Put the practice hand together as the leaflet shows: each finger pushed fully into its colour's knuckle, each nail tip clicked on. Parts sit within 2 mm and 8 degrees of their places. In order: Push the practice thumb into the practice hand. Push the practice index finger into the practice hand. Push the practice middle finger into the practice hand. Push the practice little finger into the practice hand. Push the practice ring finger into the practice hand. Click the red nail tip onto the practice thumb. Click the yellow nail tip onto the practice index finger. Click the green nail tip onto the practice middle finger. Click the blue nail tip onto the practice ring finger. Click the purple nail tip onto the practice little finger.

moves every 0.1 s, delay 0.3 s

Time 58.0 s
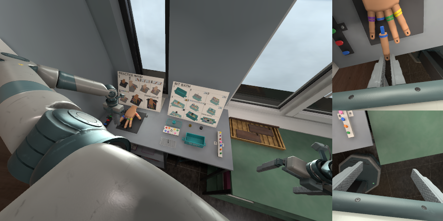C552 R623642267501600501581500442128e655571188 L410675360490596474593500464013e370550339 E535552

L500514498501500503500
L500524498
L500529499
L501527499
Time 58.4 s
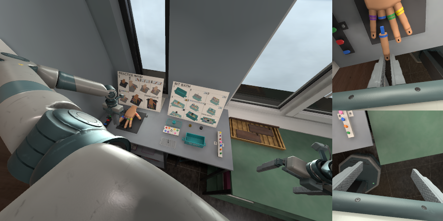C552 R623642267501600501581500442128e655571188 L410677360488596475593502464013e370552339 E535552

L501521500
L500513501
L501507501
L502503503
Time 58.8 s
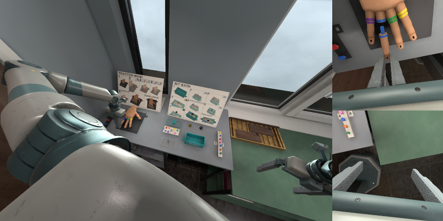C552 R623642267501600501581500442128e655571188 L410686360488596474593502464013e372558341 E535552

L503500505
L503500507
L503499508
L503499507
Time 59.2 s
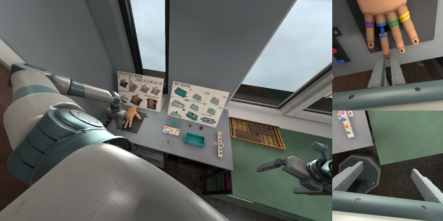C552 R623642267501600501581500442128e655571188 L410689362487596475593503464013e373562342 E535552

L503499506
L502499504
L501499503
hold
